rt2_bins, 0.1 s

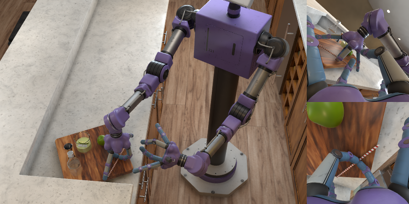R 806 -182 34, 6 1 -100, -20 98 0, 0, tips 0 -10 162, 146 0 157, 0 10 162, -146 0 157. L 745 -65 151, 24 -96 15, -7 14 99, 29, tips 0 25 179, 146 0 158, 0 -24 179, -146 0 158. Camera 1589 644 1605, -55 -42 -72, -57 82 -4

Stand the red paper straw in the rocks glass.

0 128 128 129 128 128 128 255 128 128 128 128 128 128 128 128 128 131 128 130 128 127 128 128 128 128 217 128 128 128 128 128 128 128 128 128 128 128 128
